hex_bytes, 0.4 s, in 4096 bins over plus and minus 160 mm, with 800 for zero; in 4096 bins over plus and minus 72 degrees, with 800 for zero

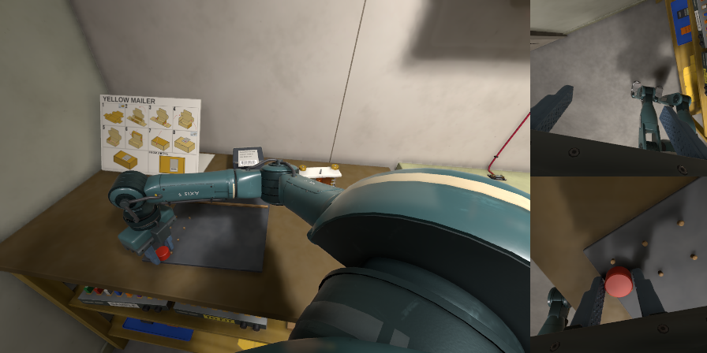R -264 477 311, 0 100 -1, 40 1 92, 36. L -559 142 -150, 0 100 0, 67 0 74, 110. Base. Head -48 37. Camera 501, 0 60 80, 100 0 0

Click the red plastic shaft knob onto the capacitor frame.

7FF7FE79C800800800CF9800800800800800800000800800800800800
